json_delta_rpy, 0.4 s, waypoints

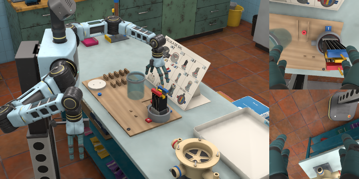R 131 -490 319, 0 0 -100, 0 100 0, 112, tips 19 -66 131, 19 66 131, -19 66 131, -19 -66 131. L 548 159 227, 1 0 -100, 51 -86 1, 112, tips 18 73 127, 19 -72 127, -19 -71 128, -19 71 127. Base. Camera 248 -1570 1248, 8 84 -53, 100 -10 0

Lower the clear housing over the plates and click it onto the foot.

{"right": {"position": {"x": 0.2, "y": 0.2, "z": 0.1}, "rotation": {"roll": -0.1, "pitch": 0.0, "yaw": 0.0}, "thumb": {"thumb_x": 0.0, "thumb_y": 0.1, "thumb_z": 0.0}, "index": {"index_x": 0.0, "index_y": -0.1, "index_z": 0.0}, "middle": {"middle_x": 0.0, "middle_y": -0.1, "middle_z": 0.0}, "ring": {"ring_x": 0.0, "ring_y": 0.1, "ring_z": 0.0}}, "left": {"position": {"x": -100.3, "y": 144.6, "z": -51.9}, "rotation": {"roll": 0.4, "pitch": 0.1, "yaw": -0.6}, "thumb": {"thumb_x": 0.0, "thumb_y": 0.5, "thumb_z": 0.4}, "index": {"index_x": 0.0, "index_y": -1.6, "index_z": 0.3}, "middle": {"middle_x": 0.0, "middle_y": -2.7, "middle_z": -0.3}, "ring": {"ring_x": 0.0, "ring_y": 2.1, "ring_z": -0.5}}, "base": {"forward": -0.1, "left": 0.2, "turn_left": 0.0}}
